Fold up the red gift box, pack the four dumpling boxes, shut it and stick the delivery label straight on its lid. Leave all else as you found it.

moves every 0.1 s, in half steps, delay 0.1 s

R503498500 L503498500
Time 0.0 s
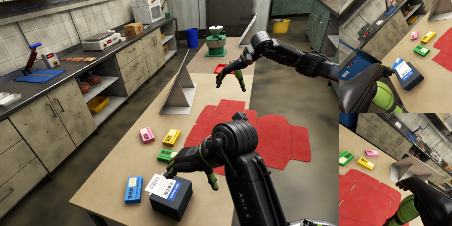C534 R556607444501600500417501556096t515488623i521606624m504606625r487607622l472604602e642594449 L503610332500600500583500444096t515512623i521394624m504394625r487393622l472396602e539610262

R503494500 L503494500
R503484500e499486498 L503482500e500486500
R502470499e500472500 L503468500e500470500
R502456499e499460498 L502456499e500460500
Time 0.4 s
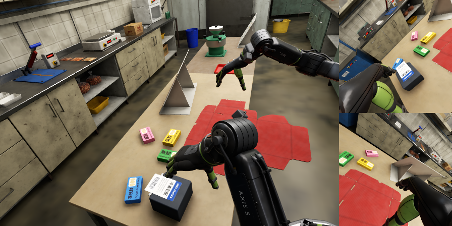C534 R556604445501600500417501556096t515488623i521606624m504606625r487607622l472604602e641593449 L503607332500600500583500444096t515512623i521394624m504394625r487393622l472396602e539609262

R504448499e497454500 L502448499e498456504
R503448500e497454500 L503446500e496454505
R502456499e497460500 L503456500e498462504
R502462499e497464500 L502462499e500466503
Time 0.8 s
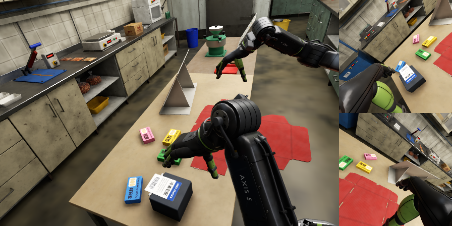C534 R556594445501600500417501556096t515488623i521606624m504606625r487607622l472604602e641583449 L503597332500600500583500444096t515512623i521394624m504394625r487393622l472396602e539599263

R503460500e500462500 L503460500e501462502
R503456500e500458500 L503456500e500458500
R503456500e500460500 L504456499e500458500
R504458499e499460498 L503458498e500460500
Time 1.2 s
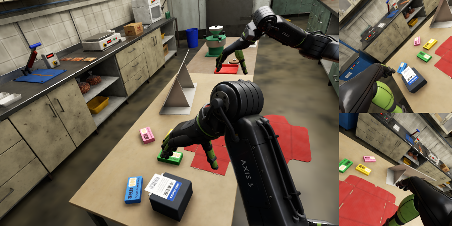C534 R556585445501600500417501556096t515488623i521606624m504606625r487607622l472604602e641574449 L502588332500600500583500444096t515512623i521394624m504394625r487393622l472396602e539591263

R503462498e500464500 L502462499e500464500
R503462500e499464498 L503462500e500464503
R503462500e499464498 L503462500e501464502
R503468500e501466502 L503468500e502464496
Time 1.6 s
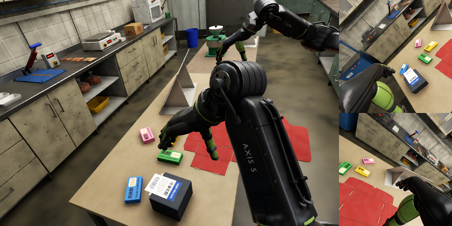C534 R556577445501600500417501556096t515488623i521606624m504606625r487607622l472604602e641566449 L503580332500600500583500444096t515512623i521394624m504394625r487393622l472396602e539582263

R503482500e501478502 L503480500e502478496
hold
hold
hold
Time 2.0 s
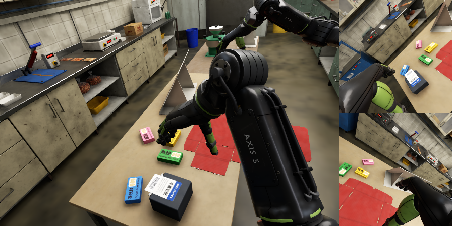C534 R556574445501600500417501556096t515488623i521606624m504606625r487607622l472604602e642561449 L502577332500600500583500444096t515512623i521394624m504394625r487393622l472396602e539577262

hold
hold
B499504499
B497515497
L502498496 B495529495
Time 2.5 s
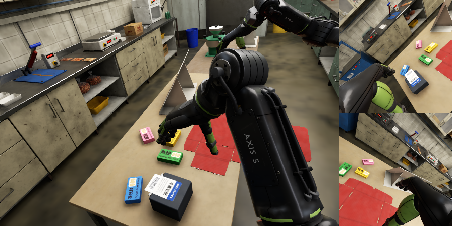C534 R556574445501600499417501556096t515488623i521606624m504606625r487607622l472604602e642561449 L502577332500600500583500444096t515512623i521394624m504394625r487393622l472396602e539577261

B493540493
R494492482 B493545492
B493543492
B494534493
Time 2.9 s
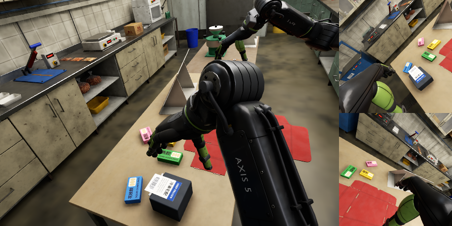C534 R552574431501600500418501558096t515488623i521606624m504606625r487607622l472604602e637561434 L496577319500600500582500442096t515512623i521394624m504394625r487393622l472396602e531577249

B496520496
hold
hold
B500500500
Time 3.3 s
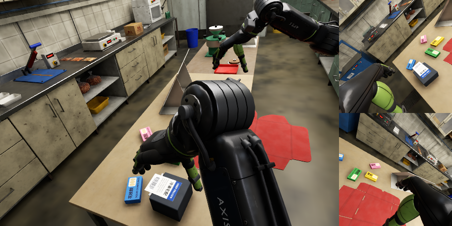C534 R548574423501600500419501559096t515488623i521606624m504606625r487607622l472604602e636561426 L491577312500600501581500441096t515512623i521394624m504394625r487393622l472396602e526577243

B500502499
B500504499
B499505500
B499506499
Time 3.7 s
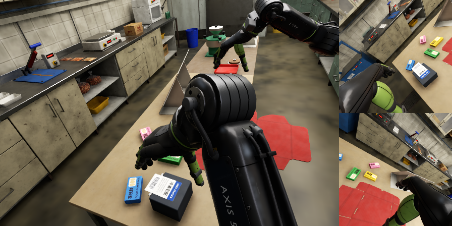C534 R549574424501600499419501559096t515488623i521606624m504606625r487607622l472604602e635561425 L492577313500600500581500441096t515512623i521394624m504394625r487393622l472396602e526577242

B499506499
B499507499
B499507499
B498508498
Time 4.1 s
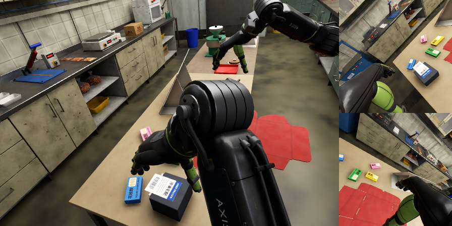C534 R548574421501600500419501559096t515488623i521606624m504606625r487607622l472604602e634561422 L491577311500600500581500441096t515512623i521394624m504394625r487393622l472396602e524577239

B498509498
B498509498
B499509498
B499510498
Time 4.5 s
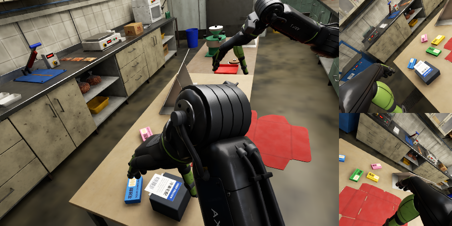C534 R547574418501600500420501559096t515488623i521606624m504606625r487607622l472604602e633561419 L489577308500600500580500440096t515512623i521394624m504394625r487393622l472396602e522577237

B498511498
B498511498
B498510498
B498510498
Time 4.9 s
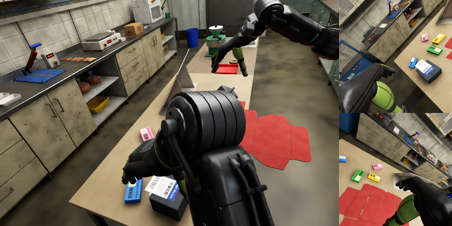C534 R545574415501600499420501560096t515488623i521606624m504606625r487607622l472604602e632561415 L487577305500600500580500440096t515512623i521394624m504394625r487393622l472396602e520577233

B498511498
B498511498
B498510498
B498510498
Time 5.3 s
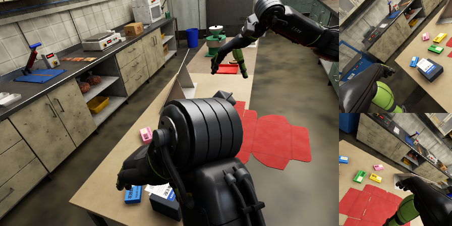C534 R544574411501600500420501560096t515488623i521606624m504606625r487607622l472604602e630561411 L485577301500600500580500439096t515512623i521394624m504394625r487393622l472396602e518577230

B499510499
B499509499
B498508498
B498508498
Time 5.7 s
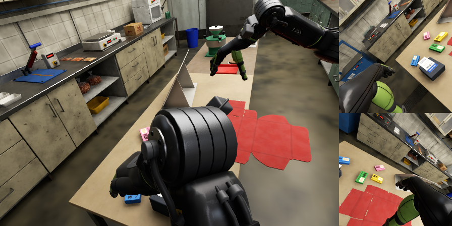C534 R543574408501600500421501561096t515488623i521606624m504606625r487607622l472604602e629561407 L483577298500600500579500439096t515512623i521394624m504394625r487393622l472396602e515577226

B499508499
B499507499
B499506499
B499505499
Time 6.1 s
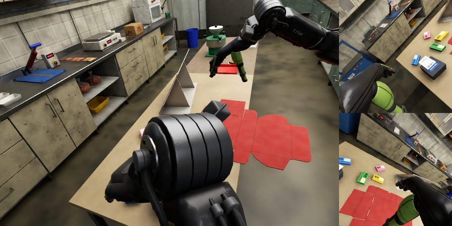C534 R542574405501600500421501561096t515488623i521606624m504606625r487607622l472604602e628561404 L481577296500600500579500439096t515512623i521394624m504394625r487393622l472396602e514577224

B499504499
B499503499
B500503499
hold
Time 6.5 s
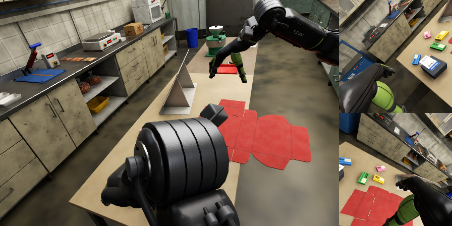C534 R541574404501600500421501561096t515488623i521606624m504606625r487607622l472604602e627561402 L481577295500600500579500439096t515512623i521394624m504394625r487393622l472396602e513577223

hold
hold
hold
hold
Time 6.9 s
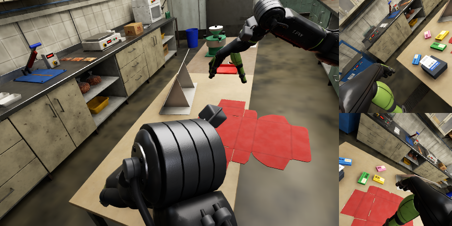C534 R541574403501600500421501561096t515488623i521606624m504606625r487607622l472604602e627561402 L480577294500600500579500438096t515512623i521394624m504394625r487393622l472396602e512577222

hold
hold
hold
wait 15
B505506499
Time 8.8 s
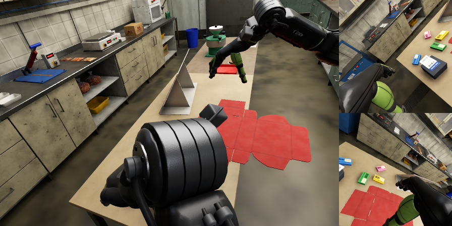C534 R541574403501600500421501561096t515488623i521606624m504606625r487607622l472604602e627561402 L480577294500600500579500438096t515512623i521394624m504394625r487393622l472396602e512577222

B513517497
B523528494
B528535493
B529537494
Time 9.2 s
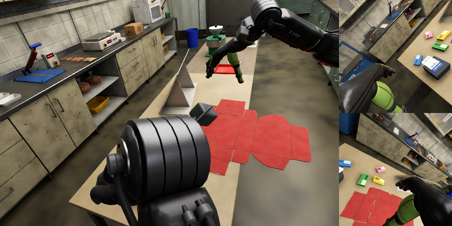C534 R536574403500600499422501562096t515488623i521606624m504606625r487607622l472604602e620561400 L474576295499600500578501438096t515512623i521394624m504394625r487393622l472396602e504577222

B524531495
B515518496
B504506497
B499504495
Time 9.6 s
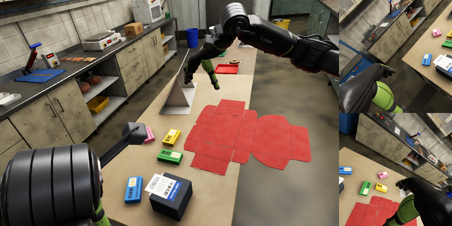C534 R517574399502600500423502563096t515488623i521606624m504606625r487607622l472604602e606561397 L454579292501600500577500437096t515512623i521394624m504394625r487393622l472396602e487577220

B498509488
B498516481
B498523475
B498529468
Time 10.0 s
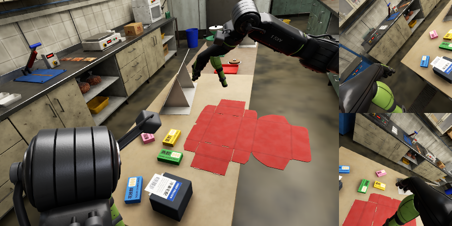C534 R525574401500600499425501566096t515488623i521606624m504606625r487607622l472604602e609561393 L458576295499600500575501434096t515512623i521394624m504394625r487393622l472396602e483577220

B498535462
B498539456
B498543451
B497547446
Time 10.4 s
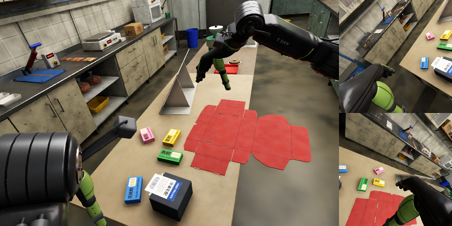C534 R529574396501600499433501574096t515488623i521606624m504606625r487607622l472604602e613561380 L450577299500600500567500426096t515512623i521394624m504394625r487393622l472396602e469577223

B497552441
B498555437
B498558434
B498561432
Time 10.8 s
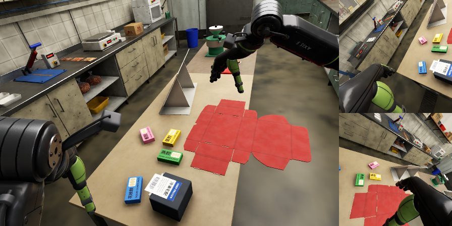C534 R538574391500600499447501585096t515488623i521606624m504606625r487607622l472604602e618561360 L444577309500600500553500415096t515512623i521394624m504394625r487393622l472396602e449577230

B498563430
B498564428
B497565426
B497565426
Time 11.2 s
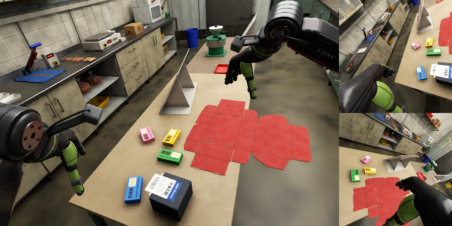C534 R547574381500600499466501594096t515488623i521606624m504606625r487607622l472604602e619561335 L437577321500600500534500406096t515512623i521394624m504394625r487393622l472396602e426577244

B498564427
B498564428
B498563430
B498560432
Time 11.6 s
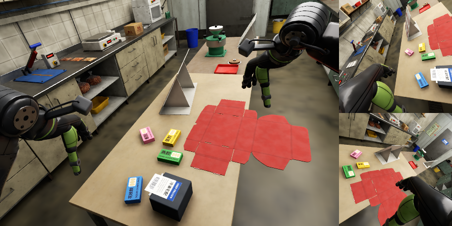C534 R554574370500600499488501599096t515488623i521606624m504606625r487607622l472604602e614561308 L434577336500600500512500401096t515512623i521394624m504394625r487393622l472396602e406577262

B498557434
B498555438
B498552442
B497547446
